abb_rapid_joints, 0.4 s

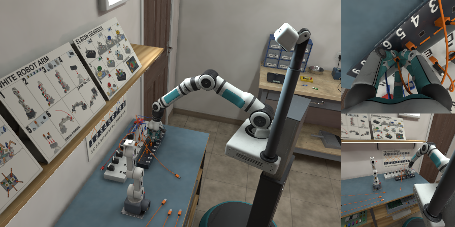R joints -8 60 76 16 41 -20, 701 134 65, 5 18 -98, 96 27 10, 5, tips 0 -14 146, 11 -2 146, 5 7 147, -5 7 146, -13 -4 145. Torso joints 727. Base. Camera -232 1455 1289, 44 -72 -53, -84 -54 5
MoveAbsJ [-7.9,60.2,75.8,15.7,40.9,-19.7], vmax, fine, tool0;
g_MoveTo 5.0;
Set_thumb [0.0,-14.3,145.6];
Set_index [10.9,-2.4,145.7];
Set_middle [5.2,6.8,146.7];
Set_ring [-5.0,7.0,146.1];
Set_little [-13.3,-3.9,145.2];
Set_torso [727.0];
Set_base [0.0,0.0,0.0];

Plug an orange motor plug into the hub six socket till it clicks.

MoveAbsJ [-7.8,61.6,75.3,16.2,40.8,-20.4], vmax, fine, tool0;
g_MoveTo 30.1;
Set_thumb [0.0,11.7,127.4];
Set_index [-24.2,7.8,114.7];
Set_middle [-16.8,-23.4,112.3];
Set_ring [17.2,-23.1,112.9];
Set_little [20.7,6.5,115.7];
Set_torso [726.1];
